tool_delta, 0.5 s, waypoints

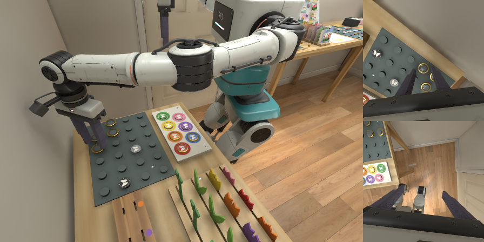R -70 255 836, 0 100 0, -14 0 99, 128. L -274 442 385, 0 100 1, -94 0 33, 51. Base. Camera 1285, 1 67 75, 100 -2 0

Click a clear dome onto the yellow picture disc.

R500500500 L500500521500500500500 B500500500
